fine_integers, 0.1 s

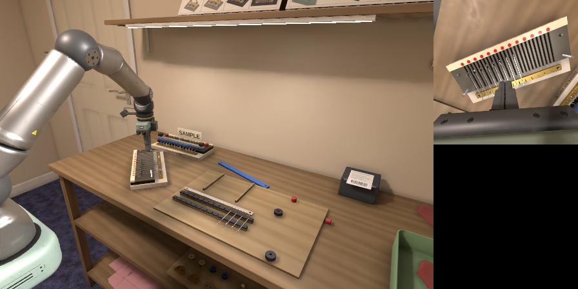R 593 91 917, 0 0 -100, 84 53 0, 1. Base. Camera -67 -711 1343, 76 52 -38, 57 -82 0
59326,9072,91717,-15130,-27487,46,57,0,0,0

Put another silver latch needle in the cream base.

59886,13166,91417,-12311,-28890,-79,0,2,24,0
